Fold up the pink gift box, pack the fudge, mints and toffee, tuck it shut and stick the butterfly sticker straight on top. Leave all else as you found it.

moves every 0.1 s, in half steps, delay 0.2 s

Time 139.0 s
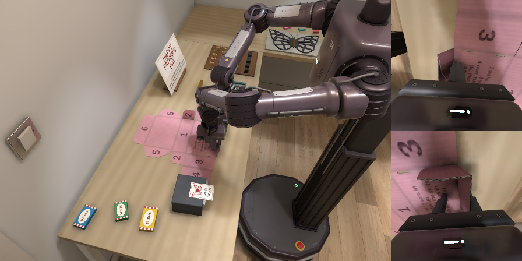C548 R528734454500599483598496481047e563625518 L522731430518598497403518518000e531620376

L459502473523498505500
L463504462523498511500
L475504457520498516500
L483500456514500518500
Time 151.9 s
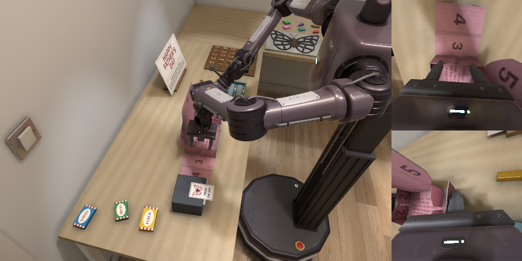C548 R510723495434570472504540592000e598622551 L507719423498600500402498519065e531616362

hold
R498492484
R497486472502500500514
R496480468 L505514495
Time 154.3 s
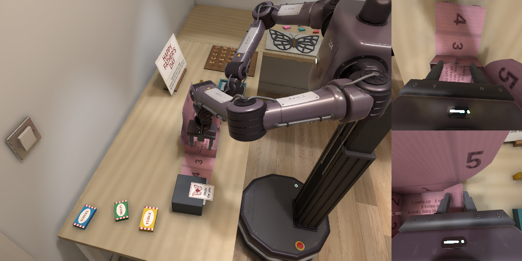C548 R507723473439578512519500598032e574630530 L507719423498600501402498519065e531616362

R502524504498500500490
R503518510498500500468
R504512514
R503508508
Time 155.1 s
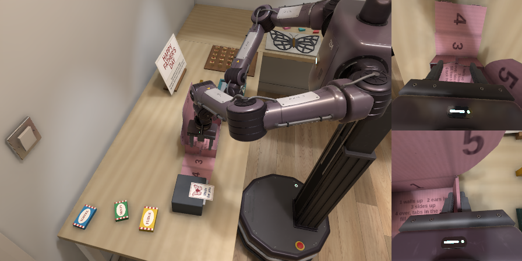C548 R507729475440579511519500598006e574631531 L507719423499600500402499519066e531616362

hold
hold
R500512498500500500509
R500516498
R500518498
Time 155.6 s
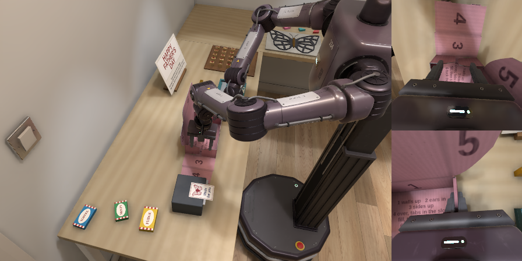C548 R507729475440579512519500598006e574631530 L507719423499600500402498519065e531616362

R500518498
R500516498500500502509
hold
hold
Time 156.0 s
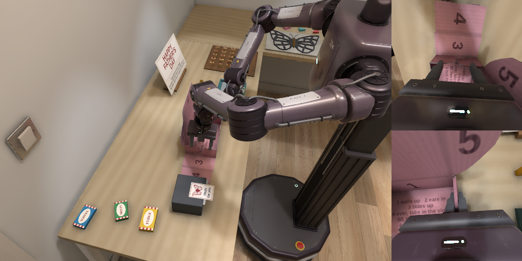C548 R507730475441580512519500598007e574632530 L507719423499600500402498519065e531616362

hold
R500512498501500506507 L506514503
R500510498 L507510507500500500497
R500506498 L504490500500506498500
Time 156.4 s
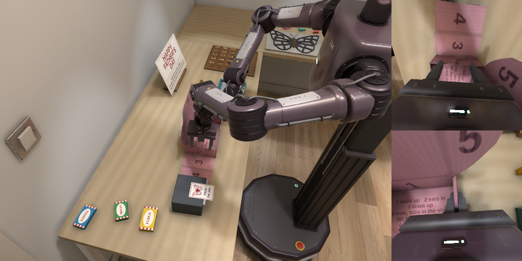C548 R507730475441580511519500598007e574632530 L507719423498600500402498519065e531616362

R500500500 L500472486500512500500
R501500512 L493474471502522500497
R503500524 L493494457502532500500
R506500534 L490512451500536500497
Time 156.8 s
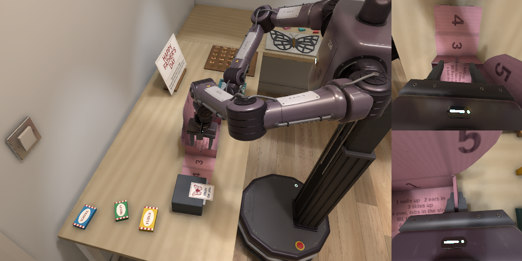C548 R507730477441580511519500598006e575631531 L506716419500600500405500532060e531614359

R508502537 L490522451500536500500
R506502536 L490530449500536500497e506496479
R506502532 L492534447498536500500
R504508520 L492536447500536500497
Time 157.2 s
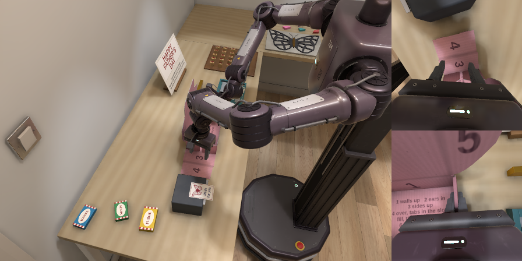C548 R509730483440580511519500598006e577629535 L504721409500600501416500554054e533612352

R503512510 L494536448500534500500
R503514506 L495534456500528500497
L497530470500522500500
L498524484500512500497
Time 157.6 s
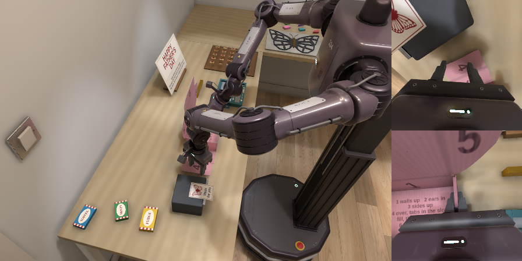C548 R509730485441580511519500598006e578628536 L502728398500600500432500574048e534614348

L500520496
L502520502500500502497
L502518502
L500510502500500500497
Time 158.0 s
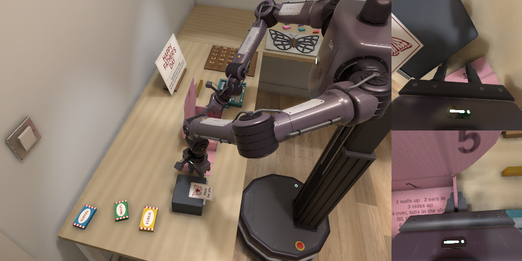C548 R509730485441580511519500598006e578628536 L502734396500600501436500577042e535616349

hold
L502508500498500500497
hold
L504508498498500498497
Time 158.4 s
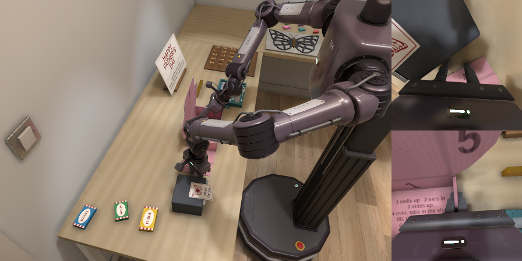C548 R509730485441580511519500598006e578628536 L502734397499600501437498577035e535617349

hold
L505508495498500498497
hold
L507508493496500498497
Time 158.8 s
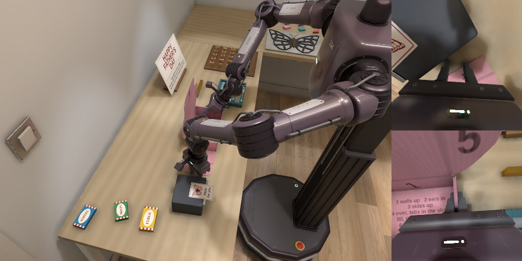C548 R509730485441580511519500598006e578628536 L501734397499600502437498577030e535617349

hold
L507508493496500498497
hold
L507508491496500498497
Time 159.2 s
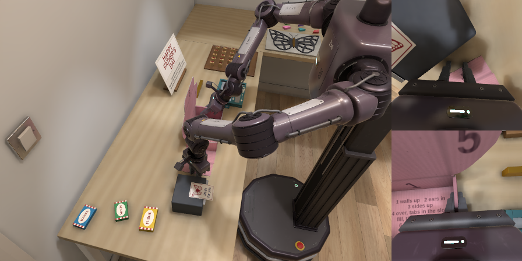C548 R509730485441580511519501598006e578628536 L501734397499600502437498577025e534617349

hold
L509508489496500496497
hold
L507508491498500498497
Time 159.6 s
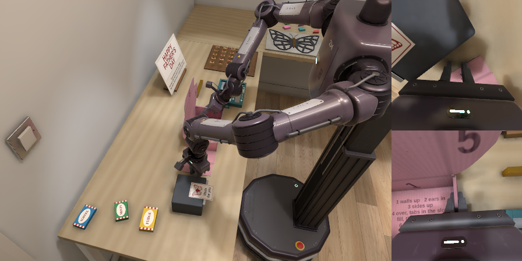C548 R509730485441580511519501598006e578628536 L501734397499600502437498577021e534617349

hold
L507508491496498498497
hold
L507508491496500498497
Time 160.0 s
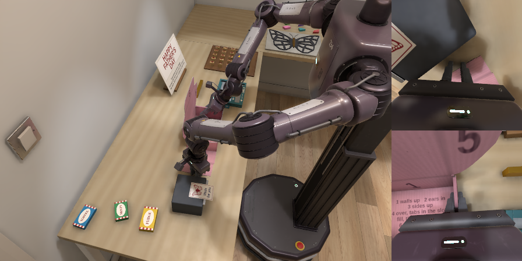C548 R509730485441580511519501598006e578628536 L501734397499600502436498577016e535617349

hold
L507508491496500498497
hold
L507508491496500498497
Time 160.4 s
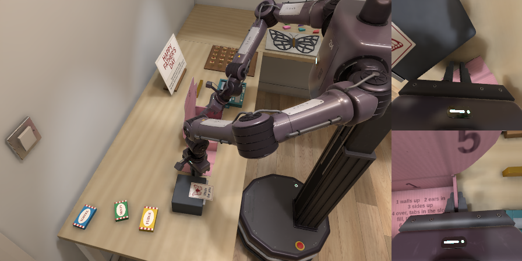C548 R509730485441580511519501598006e578628536 L501734397499600502436498577011e534617349

hold
L507508489498500498497
hold
L509506489
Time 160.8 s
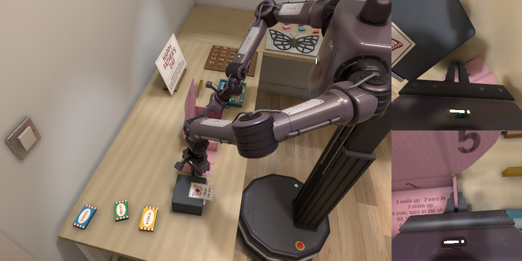C548 R509730484441580510518501598006e578628536 L501734398499600502436497577000e535617349

L509500489
L507492489
L503490494496498498500
L504492500
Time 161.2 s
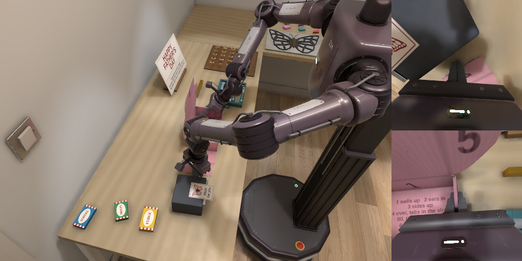C548 R509730485441580511519500598006e578628536 L502734396500600501436499577000e535616348

hold
L502502500500498500500
L502508500
L502514502
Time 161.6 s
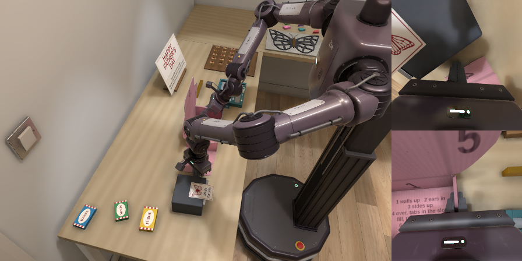C548 R509730485441580511519500598006e578628536 L502733396500600500435500576000e535616348

hold
L500504502
hold
hold
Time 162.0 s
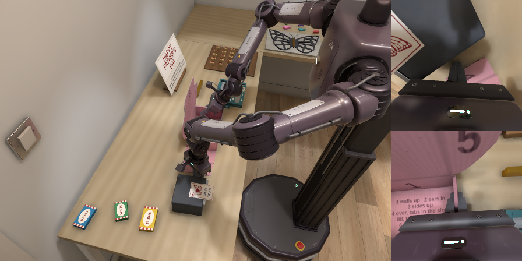C548 R509730485441580511519500598006e578628536 L503734396500600500435500576000e535617349

L495502513500502500500
L492502521500504500500
L494500521
L499498510
L501494508
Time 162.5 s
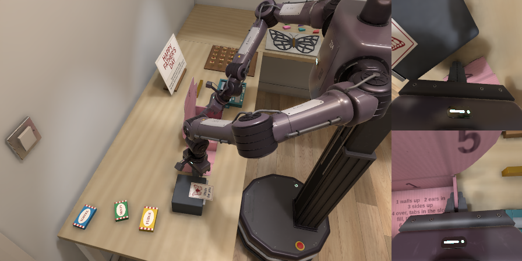C548 R509730485441580511519500598006e578628536 L501734397500600499436500577000e534617351

L501488510
L501478512e498484500
L502470514e496478502
L504466518502502500500e498480500
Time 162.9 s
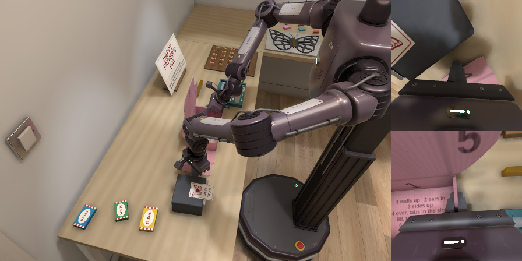C548 R509730485441580512520500598006e578628536 L501733398500600499436501577000e534616351

L505466522
L506480517
L503492512
L503498508
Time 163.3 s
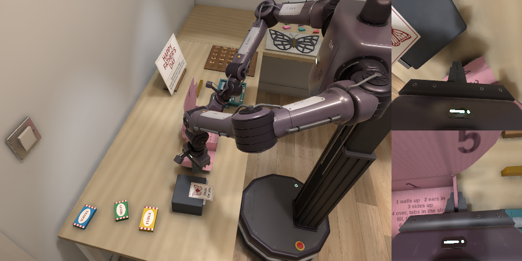C548 R509730485441580512520500598006e578628536 L501727400500600499437500578000e533612350

hold
L502502504
L499512490
L497526476
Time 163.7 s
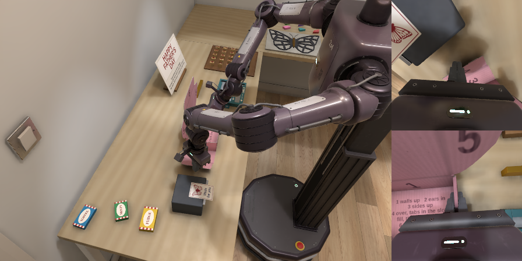C548 R509730485441580512520500598006e578628536 L502726400500600500437500578000e533612350

L498536480
L499538494
L503524510
L504506516
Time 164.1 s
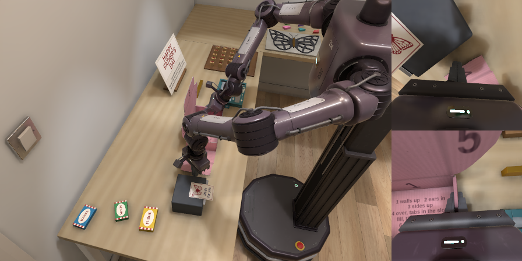C548 R509730485441580512520500598006e578628536 L501733396500600500437500578000e534616350

L504496516
L503492510504500500500
L503482512516500496500
L504472516530500495500
